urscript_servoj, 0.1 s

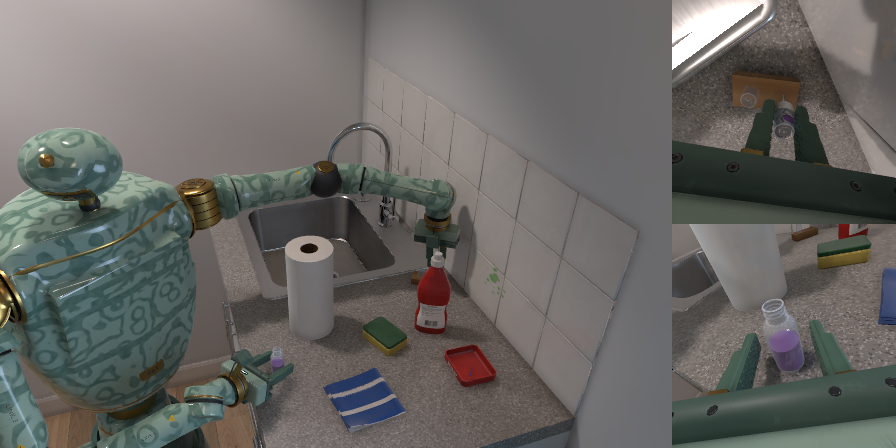R joints 39 11 -66 99 -116 39 -51, 350 188 31, -2 97 -26, 100 2 0, 52. L joints 104 66 -118 37 135 -91 -80, 456 694 71, 5 4 -100, 97 24 6, 21. Torso joints 342. Base. Camera 993 -401 909, -54 67 -51, 78 63 0
servoj([0.6740, 0.1930, -1.1568, 1.7262, -2.0196, 0.6849, -0.8970]) # right
rq_move(133) # right
servoj([1.8194, 1.1471, -2.0524, 0.6461, 2.3649, -1.5944, -1.3975]) # left
rq_move(207) # left
set_torso([0.342])
set_base([0.000, 0.000, 0.0000])

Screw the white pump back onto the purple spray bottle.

servoj([0.6753, 0.1910, -1.1569, 1.7231, -2.0189, 0.6855, -0.8975]) # right
servoj([1.7966, 1.1353, -2.0472, 0.6221, 2.3753, -1.5859, -1.4133]) # left
rq_move(254) # left
set_base([0.000, 0.000, 0.0001])
